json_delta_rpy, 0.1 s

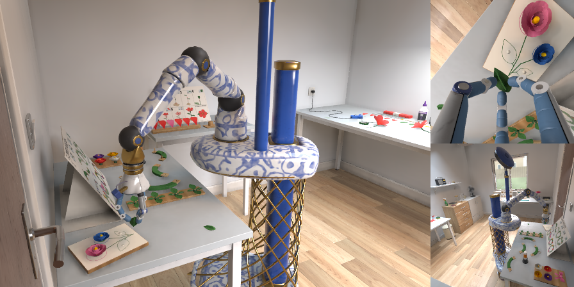R 342 476 82, 3 4 -100, 73 -68 -1, 24, tips 0 -19 146, 17 10 146, -18 10 146. Base. Camera 30 1330 595, 7 -95 -30, -100 -7 0

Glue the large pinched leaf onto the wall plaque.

{"arm": {"position": {"x": 6.4, "y": 9.5, "z": -1.1}, "rotation": {"roll": -0.7, "pitch": 0.5, "yaw": -1.6}, "grip": 0.14}}
